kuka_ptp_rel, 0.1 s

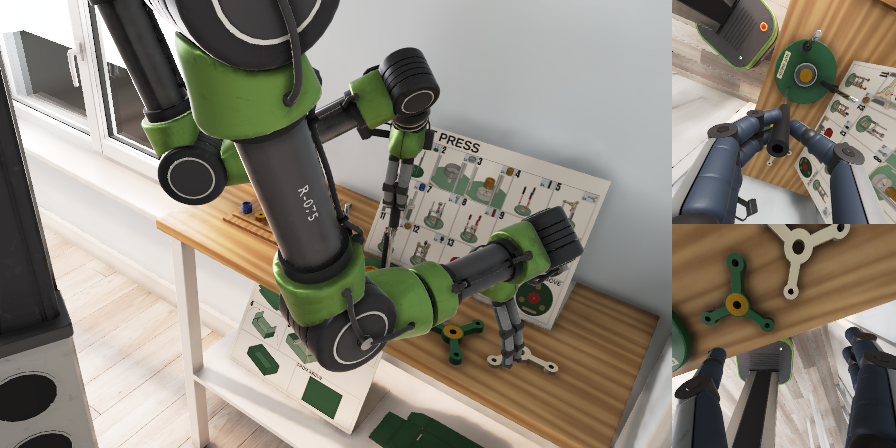R joints 0 12 83 40 -98 88, 531 -148 99, 0 0 -100, 13 -99 0, 126, tips 0 -75 146, 12 74 147, -12 74 147. L joints -28 11 110 -34 -103 -126, 498 59 247, -5 -4 -100, 76 64 -7, 6, tips 0 12 144, 12 -11 146, -12 -11 146. Torso joints 771. Base. Camera -88 -629 770, 47 70 -55, 85 -52 7

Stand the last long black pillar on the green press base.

L: PTP_REL {A1 -0.01, A2 -0.84, A3 -1.01, A4 0.23, A5 1.53, A6 1.07}
L: GRIP(0.0)
L: SET_thumb({thumb_x 0.0, thumb_y 1.1, thumb_z 1.7})
L: SET_middle({middle_x 0.0, middle_y 1.0, middle_z -0.1})
